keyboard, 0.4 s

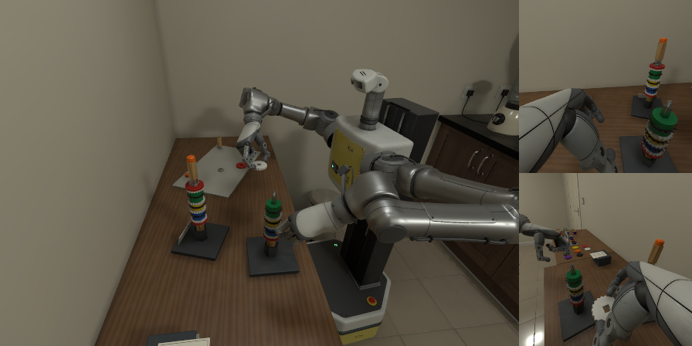R 10 436 771, 39 87 -30, -63 1 -78, 29, tips 15 20 123, 17 81 124, 7 49 68, -11 47 61. L 98 479 498, -19 87 46, 92 0 38, 32, tips 14 -17 123, 16 -84 124, 7 -47 80, -11 -43 71. Base. Camera 710, 1 52 85, 100 -2 0

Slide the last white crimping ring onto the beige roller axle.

R> d7 r16 s88 q3 x15 L> x1
